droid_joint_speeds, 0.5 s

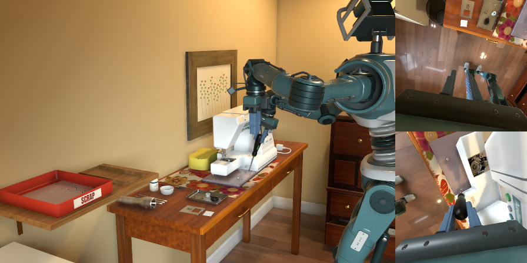R joints 45 25 -47 98 -144 100 146, 521 -143 946, 30 -3 -95, 94 -17 30, 25. L joints 92 77 -80 123 97 -99 46, 359 328 1095, 1 0 -100, 1 -100 0, 24. Torso joints 469. Base. Camera -138 1598 1382, 48 -85 -21, -87 -49 -2

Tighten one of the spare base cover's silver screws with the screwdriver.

[0.28, 0.20, -0.43, 0.02, 0.30, -0.21, -1.68, 1.00, 0.00, 0.00, 0.00, 0.00, 0.00, 0.00, 0.00, 0.77, 0.000, 0.000, 0.000, 0.000]
